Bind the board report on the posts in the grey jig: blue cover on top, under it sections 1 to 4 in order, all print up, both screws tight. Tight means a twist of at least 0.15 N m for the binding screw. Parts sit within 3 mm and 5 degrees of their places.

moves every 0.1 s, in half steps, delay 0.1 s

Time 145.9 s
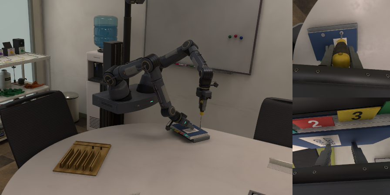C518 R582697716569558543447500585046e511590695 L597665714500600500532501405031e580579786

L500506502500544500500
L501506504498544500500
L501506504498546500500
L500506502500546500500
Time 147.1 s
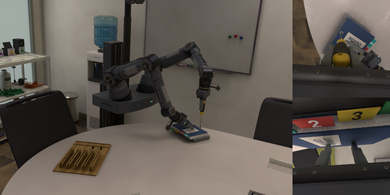C518 R582697716569558543448500585046e511590695 L598665715500600500449500414031e583582788

L498498500500492500500
hold
hold
hold
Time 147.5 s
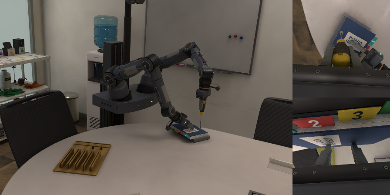C518 R583697716569558543447500585046e511590695 L598665715500600501442500418031e583582788

hold
L500496502
L500490502
L500484500
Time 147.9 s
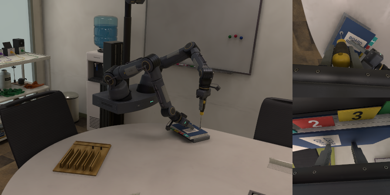C518 R582697716569558543447500585046e511590695 L598665715500600501443501418031e583582788

L498484500500492500500
L496490503500452500500
L496496509498410500500
L492498512498390500500
